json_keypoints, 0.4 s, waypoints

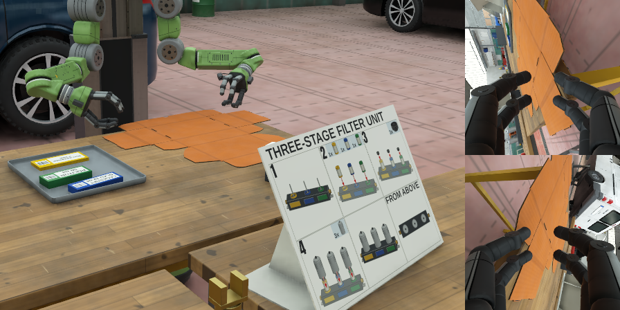R 375 -215 45, 50 78 -39, 19 34 92, 29, tips 18 -23 146, 18 23 147, -18 23 147, -18 -23 147. L 372 220 45, 51 -77 -39, -19 33 -92, 29, tips 18 23 147, 18 -23 147, -18 -23 147, -18 23 147. Base. Camera 2145 -1054 602, -76 56 -33, 58 81 3
{"right": {"points": [315.6, -308.1, 92.1, 370.6, -223.4, 22.7, 379.8, -206.5, 68.2], "thumb": [18.4, -22.5, 146.3], "index": [18.4, 22.9, 146.7], "middle": [-18.4, 22.9, 146.7], "ring": [-18.4, -23.0, 146.7]}, "left": {"points": [311.5, 312.3, 91.6, 367.7, 228.1, 22.7, 377.2, 211.7, 68.2], "thumb": [18.4, 22.6, 146.6], "index": [18.4, -22.7, 146.9], "middle": [-18.4, -22.7, 146.9], "ring": [-18.4, 23.2, 146.8]}, "base": [0.0, 0.0, 0.000]}

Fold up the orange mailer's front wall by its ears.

{"right": {"points": [262.1, -297.8, 41.2, 326.2, -208.0, -12.1, 333.2, -198.1, 36.2], "thumb": [18.4, -23.3, 147.0], "index": [18.4, 22.6, 147.1], "middle": [-18.4, 22.6, 147.1], "ring": [-18.4, -22.6, 147.1]}, "left": {"points": [257.8, 301.5, 41.0, 322.9, 212.7, -12.7, 330.2, 202.8, 35.5], "thumb": [18.4, 22.7, 146.7], "index": [18.4, -23.0, 146.9], "middle": [-18.4, -23.0, 146.9], "ring": [-18.4, 23.0, 146.9]}, "base": [-0.2, 0.0, 0.000]}
